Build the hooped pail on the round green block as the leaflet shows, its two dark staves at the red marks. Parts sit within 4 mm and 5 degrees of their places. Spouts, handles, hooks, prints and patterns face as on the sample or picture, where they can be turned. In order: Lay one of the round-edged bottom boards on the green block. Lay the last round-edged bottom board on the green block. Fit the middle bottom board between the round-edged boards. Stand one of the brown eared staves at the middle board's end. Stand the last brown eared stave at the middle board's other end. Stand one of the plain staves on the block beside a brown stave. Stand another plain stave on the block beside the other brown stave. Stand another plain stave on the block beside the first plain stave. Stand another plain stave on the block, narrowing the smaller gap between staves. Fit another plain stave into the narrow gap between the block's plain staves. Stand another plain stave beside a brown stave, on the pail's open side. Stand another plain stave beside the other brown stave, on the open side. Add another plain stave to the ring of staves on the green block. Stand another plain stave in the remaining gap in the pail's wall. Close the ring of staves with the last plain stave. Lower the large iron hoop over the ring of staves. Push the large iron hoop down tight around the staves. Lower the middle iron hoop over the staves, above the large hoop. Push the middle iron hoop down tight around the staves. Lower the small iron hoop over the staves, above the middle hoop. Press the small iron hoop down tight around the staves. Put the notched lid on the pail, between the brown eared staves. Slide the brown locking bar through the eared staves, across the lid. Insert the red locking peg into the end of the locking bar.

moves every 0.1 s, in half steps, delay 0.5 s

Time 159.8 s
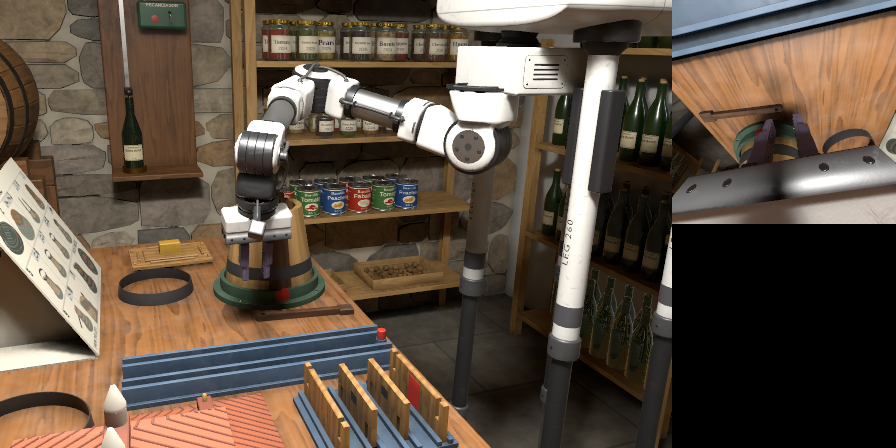C516 R461596492493598520406501466026e483523565

R452488372487500497500
R454488379489500498500
R459492393489500498500
R471504423492498500500
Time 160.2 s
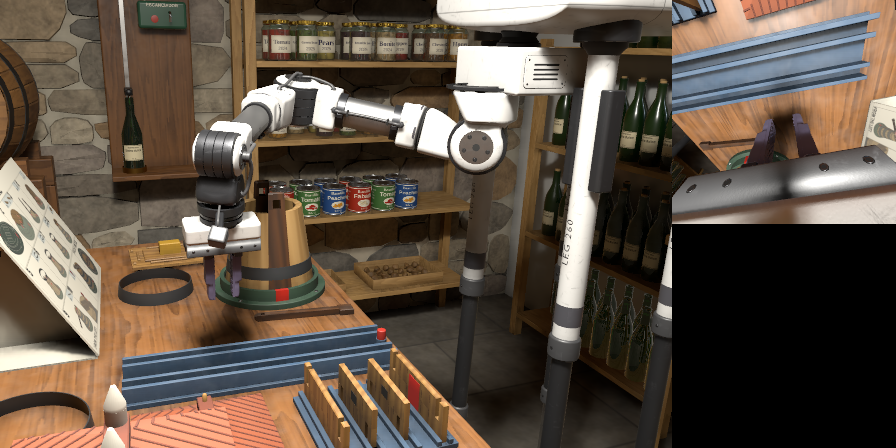C516 R452593466496599512406501466026e477527543

R481516457494498499500
R490514484496500501500
hold
hold
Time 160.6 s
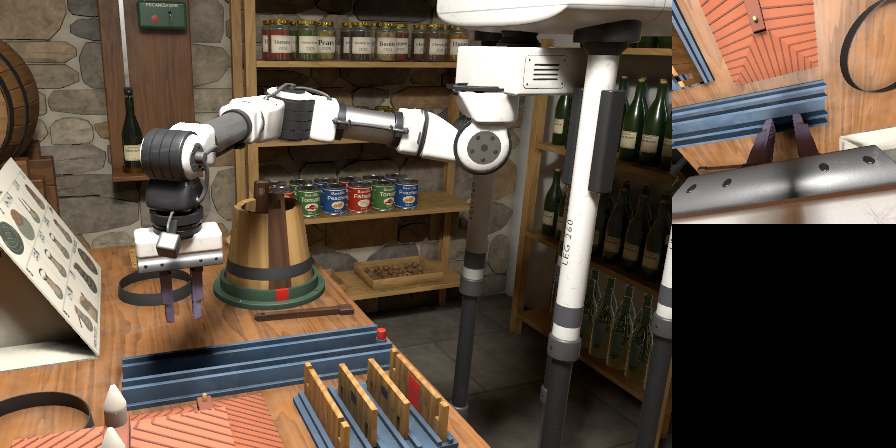C516 R443590440500600504406501466026e477531519

hold
B504501500
B516502499
B533503498
